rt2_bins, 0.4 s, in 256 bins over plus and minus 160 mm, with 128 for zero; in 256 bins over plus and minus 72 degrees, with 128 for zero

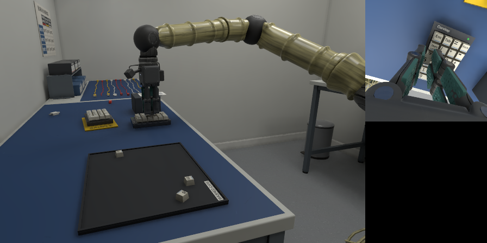R 788 -323 928, 0 1 -100, 37 -93 -1, 15. Camera 652 521 1129, 3 -96 -28, -100 -3 -1

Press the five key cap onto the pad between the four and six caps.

0 123 106 123 128 127 123 255
